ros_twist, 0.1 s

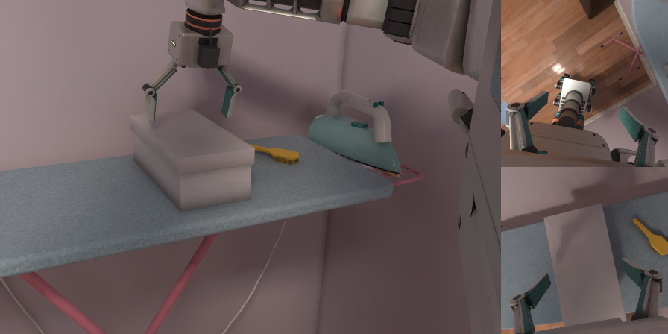R 564 -669 1004, 21 -15 -97, -70 -71 -4, 144. L 340 -48 1271, 0 0 -100, 0 -100 0, 144. Camera 175 248 1281, 26 -90 -35, -96 -29 4

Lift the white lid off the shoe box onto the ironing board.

right_twist: {linear: {x: 0.002, y: 0.001, z: -0.054}, angular: {x: 0.04, y: -0.05, z: 0.02}}
right_gripper: {position: 0.144}
left_twist: {linear: {x: 0.000, y: -0.001, z: 0.000}, angular: {x: 0.00, y: 0.00, z: 0.00}}
left_gripper: {position: 0.144}
